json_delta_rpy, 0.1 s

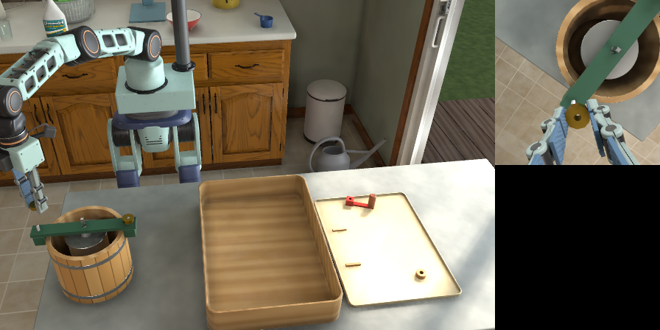R 668 -248 284, 0 0 -100, 62 78 0, 27. Base. Camera 1633 137 1092, -79 11 -61, 14 99 0

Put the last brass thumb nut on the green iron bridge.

{"arm": {"grip": 0.01}, "base": {"forward": 0.1, "left": -4.9, "turn_left": 0.0}}
